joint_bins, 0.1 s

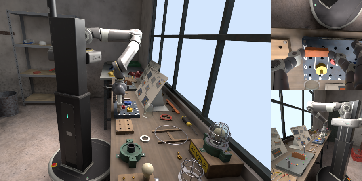R joints 51 85 -61 127 -55 -77 -6, -62 -360 70, 2 1 -100, 88 48 3, 56, tips 0 -41 176, 30 95 176, 0 38 178, -30 95 176. Torso joints 926. Base. Camera -964 -795 531, 89 32 -32, 35 -93 6

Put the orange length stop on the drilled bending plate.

129 129 129 127 129 128 128 69 128 128 128 128 128 128 128 128 128 128 128 128 128 128 128 128
